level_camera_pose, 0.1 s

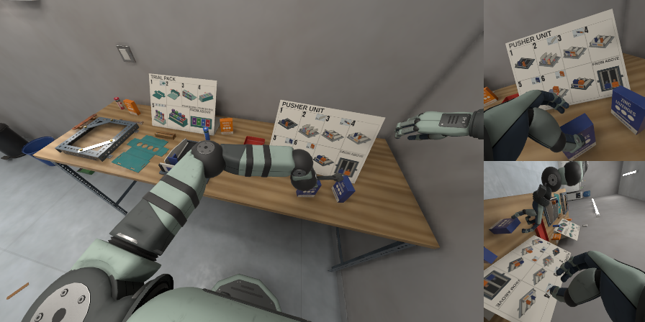R 465 299 354, 13 82 56, -91 -12 39, 17, tips 12 24 104, 20 55 105, 5 54 105, -8 34 55. L 273 514 357, 53 85 1, 1 0 -100, 51, tips 12 -8 104, 20 -71 106, 6 -72 106, -8 -34 55. Base. Camera 637, 0 75 66, 100 0 0
R616575339513582556409488539017t500500500i500500500m500500500r500500500 L568629339553585501501500400051t500500500i500500500m500500500r500500500 B500500500

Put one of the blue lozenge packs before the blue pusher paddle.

L568634339553585500500500400041t501494500i500502500m500503499r500500499
